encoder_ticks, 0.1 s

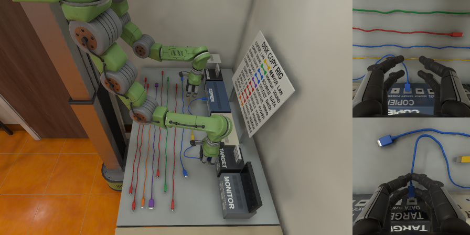R joints 20 14 2 87 129 135 20, 467 -344 850, -6 0 -100, 1 100 0, 0, tips 18 -3 146, 18 5 147, -18 13 145, -18 -13 145. L joints -19 -16 54 62 131 137 58, 419 67 881, -13 0 -99, 1 100 0, 30, tips 18 23 147, 18 -23 147, -18 -22 147, -18 23 147. Torso joints 797. Base. Camera 305 -777 1677, 3 63 -77, 100 -1 2
2276,2206,2072,3038,3510,3583,2272,0,18,-3,146,18,5,147,-18,13,145,-18,-13,145,1827,1862,2666,2757,3539,3602,2708,30,18,23,147,18,-23,147,-18,-22,147,-18,23,147,797,0,0,2048

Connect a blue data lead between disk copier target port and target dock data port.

2272,2219,2070,3022,3510,3582,2273,0,18,30,120,18,-42,105,-18,-32,111,-18,32,112,1827,1862,2666,2757,3539,3602,2708,30,18,22,147,18,-23,147,-18,-23,147,-18,22,147,797,0,0,2048
